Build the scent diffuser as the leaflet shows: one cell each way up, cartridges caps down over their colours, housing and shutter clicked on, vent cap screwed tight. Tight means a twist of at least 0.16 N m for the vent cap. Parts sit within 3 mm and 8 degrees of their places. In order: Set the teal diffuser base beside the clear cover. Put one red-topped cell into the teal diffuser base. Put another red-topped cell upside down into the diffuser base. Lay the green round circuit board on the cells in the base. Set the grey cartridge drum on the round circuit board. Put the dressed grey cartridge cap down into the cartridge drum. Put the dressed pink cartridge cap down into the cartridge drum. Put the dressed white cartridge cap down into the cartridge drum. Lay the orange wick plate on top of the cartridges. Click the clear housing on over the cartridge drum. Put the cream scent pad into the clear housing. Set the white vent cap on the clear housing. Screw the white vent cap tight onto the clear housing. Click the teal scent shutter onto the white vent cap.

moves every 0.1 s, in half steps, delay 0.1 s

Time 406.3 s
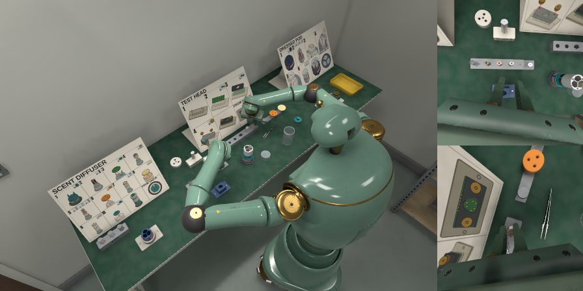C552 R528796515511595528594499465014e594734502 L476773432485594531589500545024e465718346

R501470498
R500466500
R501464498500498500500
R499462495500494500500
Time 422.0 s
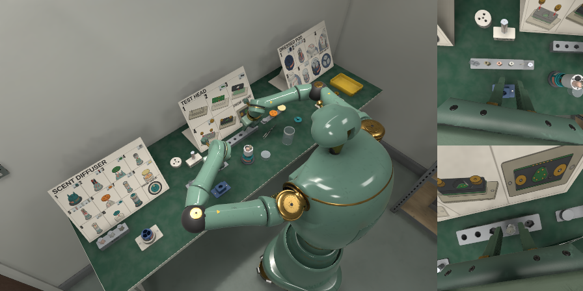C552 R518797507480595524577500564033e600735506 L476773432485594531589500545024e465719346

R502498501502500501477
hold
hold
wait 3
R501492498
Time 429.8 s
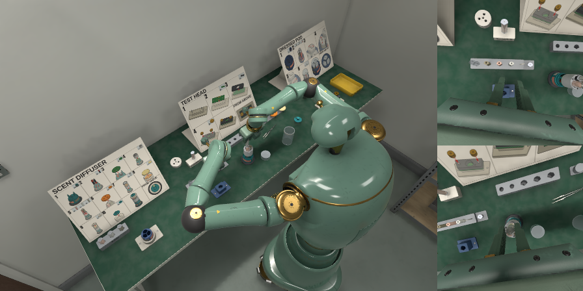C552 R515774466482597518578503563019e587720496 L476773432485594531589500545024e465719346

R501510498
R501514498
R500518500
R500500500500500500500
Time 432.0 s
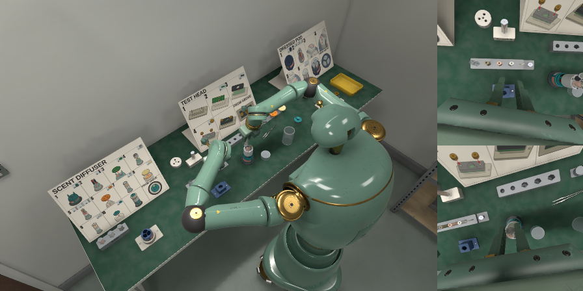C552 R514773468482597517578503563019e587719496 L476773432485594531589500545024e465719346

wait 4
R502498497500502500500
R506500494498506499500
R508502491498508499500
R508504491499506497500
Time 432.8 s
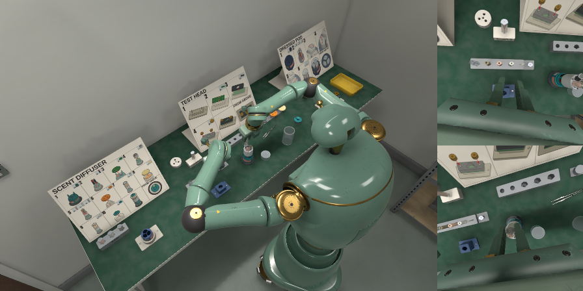C552 R515773467482597517579504561019e587720496 L476773432485594531589500545024e465719346

R504506493499504497500
R502508497
R503510499500502500500
R503510499
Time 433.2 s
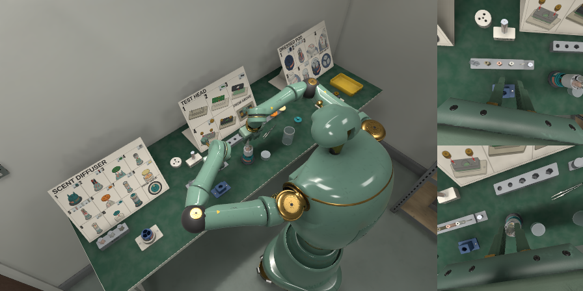C552 R515774466484597517581503559019e586720496 L476773432485594531589500545024e465719346

R501510498
R501516498
R500520500
R500500500500500500500
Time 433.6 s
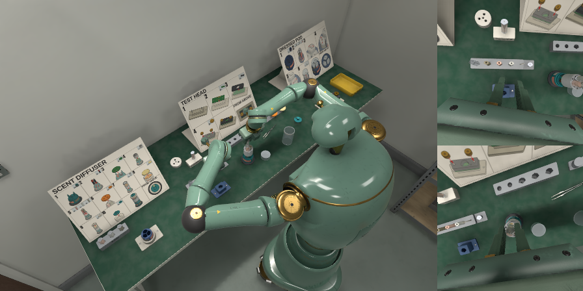C552 R515775466484597518581503558019e586720496 L477773432485594531589500545024e465719346

hold
hold
hold
hold
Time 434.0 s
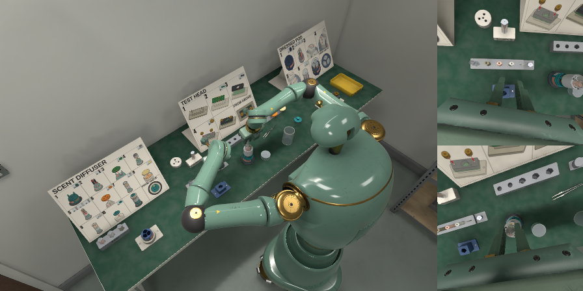C552 R515775466484597518581503558019e586720496 L476773432485594531589500545024e465719346

hold
R502502501498500499500
R502504501
R503506499
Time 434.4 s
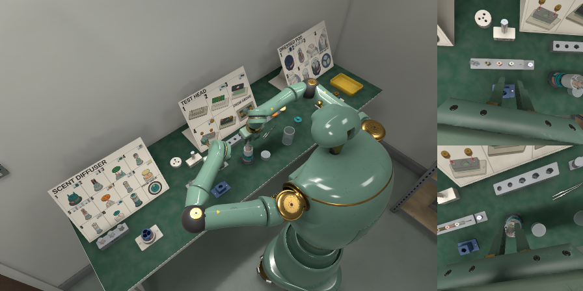C552 R515775466484597517581503558019e586721496 L476773432485594531589500545024e465719346

hold
R500504500
R500502500
hold
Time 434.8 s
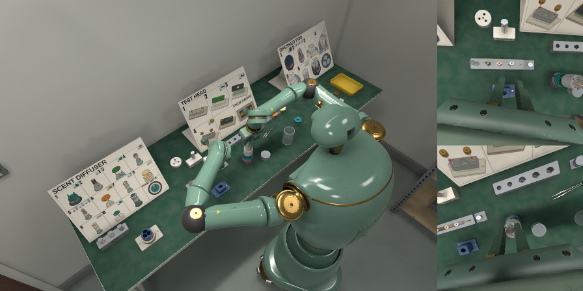C552 R515776466484597517581503558019e586721496 L476773432485594531589500545024e465719346

hold
hold
R503504499
R503508499
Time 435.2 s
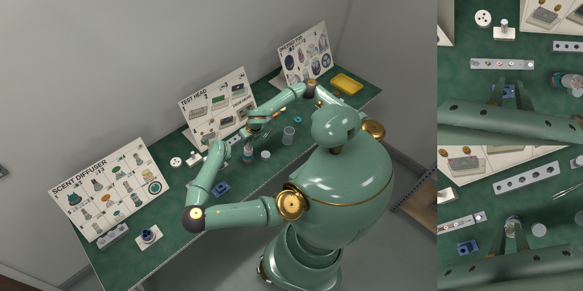C552 R515776466484597517581503558019e586721496 L476773432485594531589500545024e465719346

R502512501
R500514500
R500512500
R502510501
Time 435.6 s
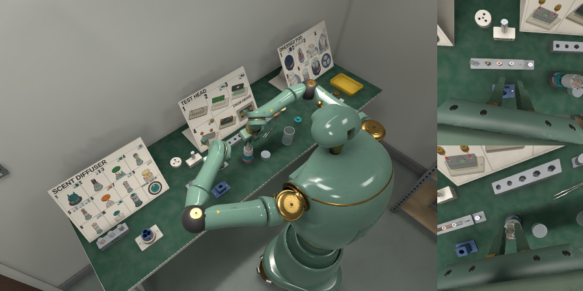C552 R515779466484597517581503558019e586723496 L476773432485594531589500545024e465719346

R502510501
R503510499
hold
hold
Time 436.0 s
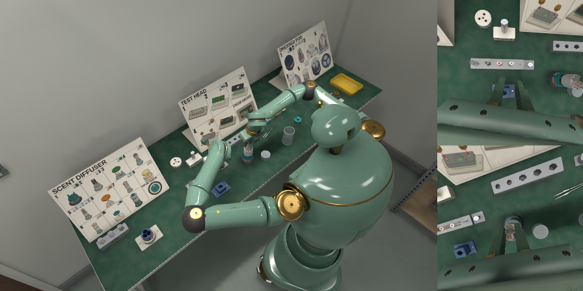C552 R515780466484597517581503559019e586724496 L476773432485594531589500545024e465719346

R500500500
hold
R500500500500500500540
R501500498500500500540
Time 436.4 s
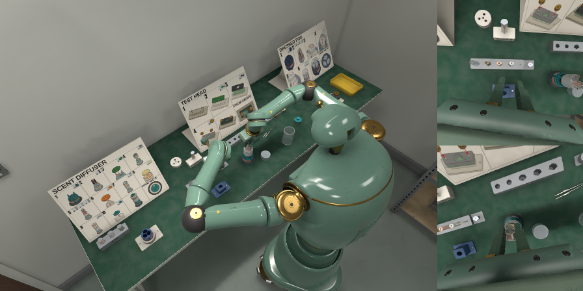C552 R515780466484597517581503558026e586724496 L476773432485594531589500545024e465719346

R503498499500500500537
hold
R500498500
hold
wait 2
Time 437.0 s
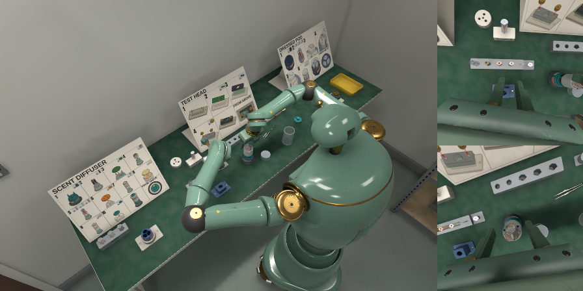C552 R515780466484597517581503558063e586724496 L476773432485594531589500545024e465719346

R503484502502498501500
R508470510502496501500
R522466537502486501500
R539474563502476501500
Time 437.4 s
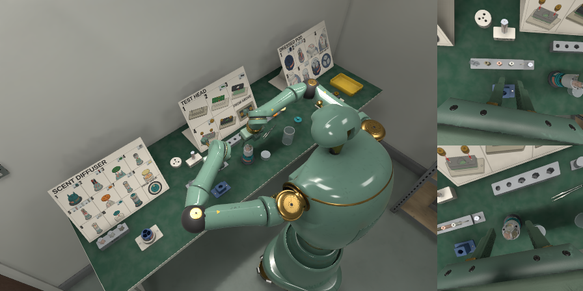C552 R517776469483597517578503562063e589721498 L476773432485594531589500545024e465719346

R551486582502470504500
R555494588502468504500
R555498588503468502500
R556500587503466502500
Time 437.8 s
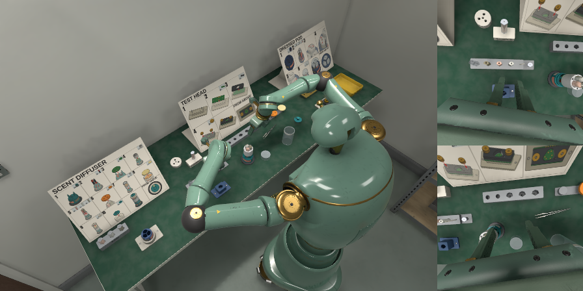C552 R528774487477596514562503578063e608721508 L477773432485594531589500545024e465719346

R555502588503466502500
R555506588503468502500
R554514586505468503500
R553522583505468503500
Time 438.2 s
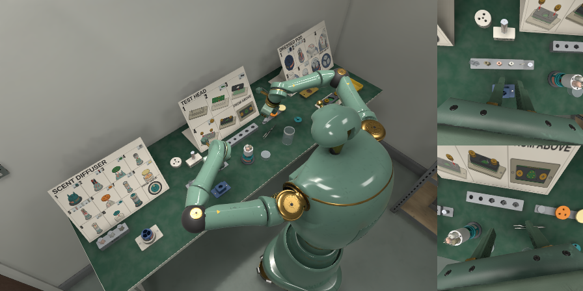C552 R540775506472595510541502591063e627723513 L476773432485594531589500545024e465719346

R552534580503468502500
R551544579502470501500
R547552577501472503500
R547554574502472504500
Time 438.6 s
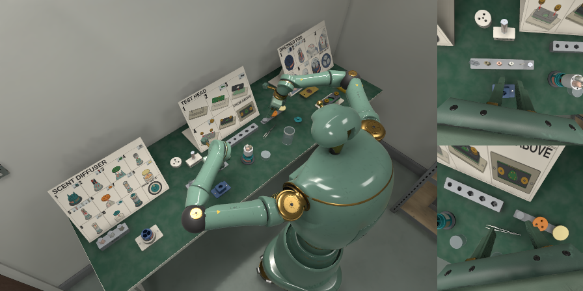C552 R550784523469595505519502598063e640729514 L476773432485594531589500545024e465719346

R545554569502474504500
R542550562503476502500
R530546548502482501500
R518538532502488501500
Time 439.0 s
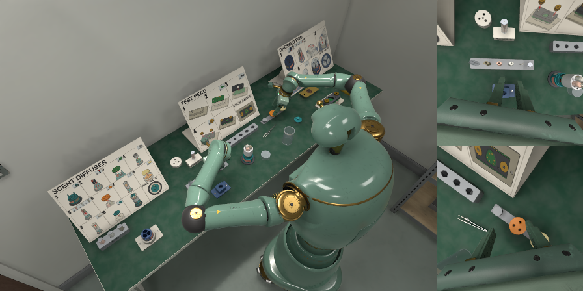C552 R559796536467594500502501600063e646735513 L477773432485594531589500545024e465719346

R507526516
R502516504502498501500
R498508499
hold
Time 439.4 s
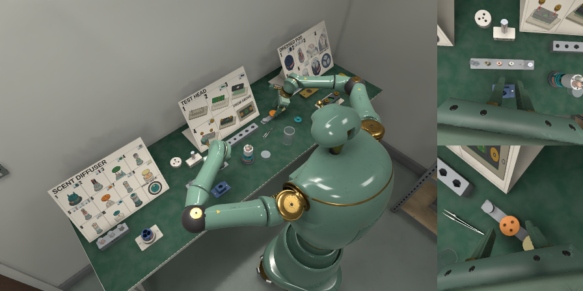C552 R559800538466594500499500600063e646737513 L477773432485594531589500545024e465719346

hold
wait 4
R497506498
R495514497
R495518497
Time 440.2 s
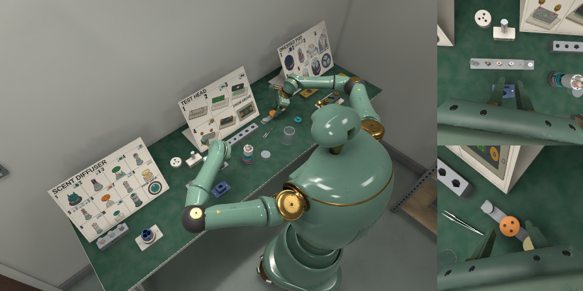C552 R559801538466594500499500600063e645738513 L477773432485594531589500545024e465719346

R497516498
R498514499
R499510497
hold
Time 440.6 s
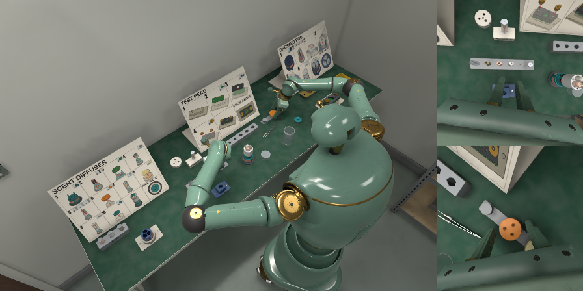C552 R558804538466594500499500600063e644739513 L477773432485594531589500545024e465719346

R500500500
hold
hold
R501498498498500499472
hold
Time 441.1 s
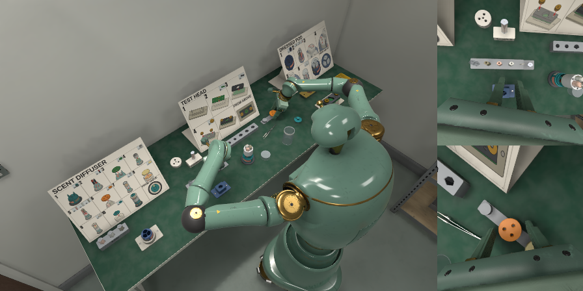C552 R558805538466594500499500600063e644739513 L476773432485594531589500545024e465719346

hold
R500500500
hold
hold
R500484496
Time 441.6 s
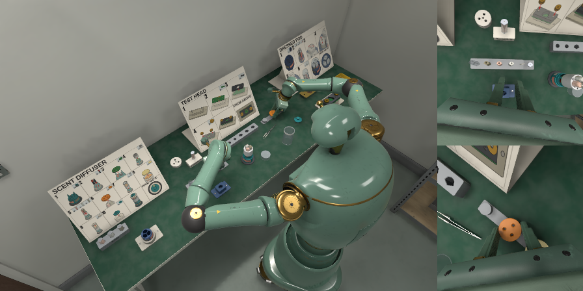C552 R558805538466594499499501600045e644739513 L476773432485594531589500545024e465719346

R495466488
R484450467
R473442447
R467436434
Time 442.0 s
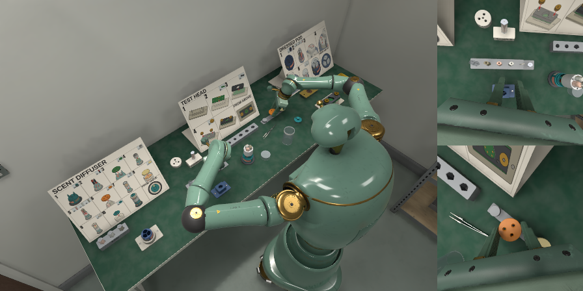C552 R555796531466594499499500600045e644735514 L477773432485594531589500545024e465719346

R465432430500502500500
R464432427
R463436425
R461444421
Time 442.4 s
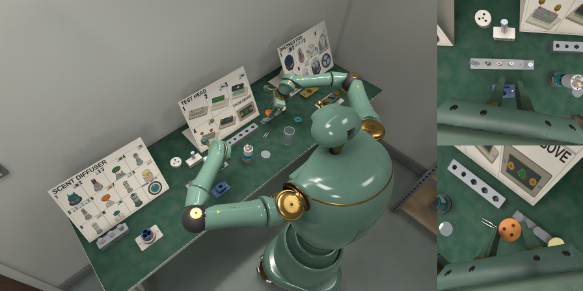C552 R547782516466594500500500600045e639729514 L477773432485594531589500545024e465719346

R459452417499502502500
R456464413e446474496
R455476411500502500500
R455488408
